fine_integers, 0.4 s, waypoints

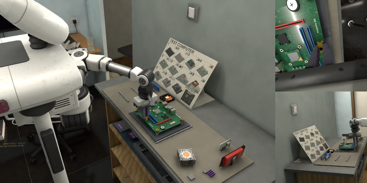R 591 31 59, 0 0 -100, -100 -2 0, 11. Base. Camera 84 -765 827, 42 72 -55, 86 -50 0
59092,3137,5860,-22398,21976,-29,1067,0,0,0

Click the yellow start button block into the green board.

59092,3133,5043,-22327,22143,56,0,-17,1,2
